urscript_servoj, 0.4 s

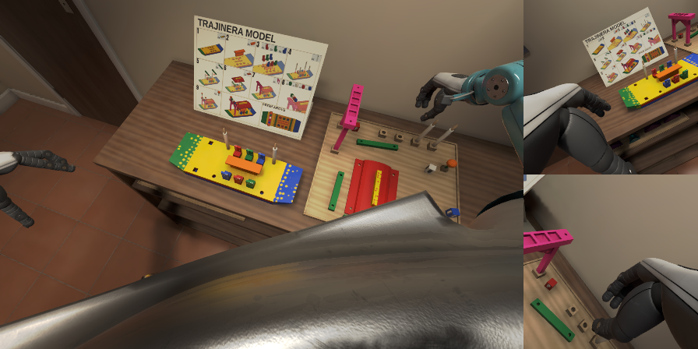R joints -19 47 31 110 40 -67 19, 368 -547 218, 4 -2 -100, 92 -39 4, 28, tips 15 25 125, 21 68 125, 4 68 125. L joints 2 53 8 113 83 -77 -12, 375 326 263, -16 -25 -95, -84 54 0, 96, tips 15 12 123, 21 -106 124, 4 -106 125. Torso joints 464. Base. Head -17 63. Camera 87 -19 680, 43 -13 -89, -30 -96 0
servoj([-0.3256, 0.8244, 0.5330, 1.9177, 0.6997, -1.1777, 0.3361]) # right
rq_move(182) # right
set_thumb([0.015, 0.025, 0.125]) # right
set_index([0.021, 0.068, 0.125]) # right
set_middle([0.004, 0.068, 0.125]) # right
servoj([0.0267, 0.9326, 0.1465, 1.9643, 1.4468, -1.3502, -0.2014]) # left
rq_move(0) # left
set_thumb([0.015, 0.012, 0.123]) # left
set_index([0.021, -0.106, 0.124]) # left
set_middle([0.004, -0.106, 0.125]) # left
set_torso([0.464])
set_base([0.000, 0.000, 0.0000])
set_head([-0.3005, 1.0991])

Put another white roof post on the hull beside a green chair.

servoj([-0.3353, 0.9204, 0.6623, 1.5806, 0.9424, -1.0588, 0.0226]) # right
rq_move(184) # right
set_thumb([0.015, 0.026, 0.124]) # right
set_index([0.022, 0.068, 0.125]) # right
servoj([0.0276, 0.9329, 0.1455, 1.9645, 1.4461, -1.3505, -0.2007]) # left
set_base([0.000, 0.000, -0.0001])
set_head([-0.2985, 1.0964])
